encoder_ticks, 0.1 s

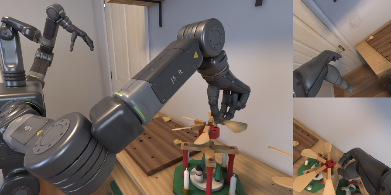R joints 119 74 -82 78 87 -85 5, 495 -520 255, 0 0 -100, 100 -2 0, 8, tips 15 34 124, 23 57 125, 6 56 125, -10 42 56, -22 41 51. L joints 153 57 -81 95 105 -115 42, 330 303 452, 0 0 -100, -100 0 0, 96, tips 15 12 123, 21 -106 124, 4 -106 125, -13 -107 122, -28 -104 102. Torso joints 248. Base. Camera 113 -785 437, 49 83 -27, 86 -52 -4
3398,2890,1113,2938,3034,1082,2107,8,15,34,124,23,57,125,6,56,125,-10,42,56,-22,41,51,3783,2696,1129,3126,3242,737,2528,96,15,12,123,21,-106,124,4,-106,125,-13,-107,122,-28,-104,102,248,0,0,2048

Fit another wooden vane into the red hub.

3394,2896,1114,2944,3038,1090,2097,0,16,44,121,23,52,123,6,51,123,-10,43,56,-21,41,52,3783,2696,1129,3126,3242,737,2528,96,15,12,123,21,-106,124,4,-106,125,-13,-107,122,-28,-104,102,248,0,0,2048
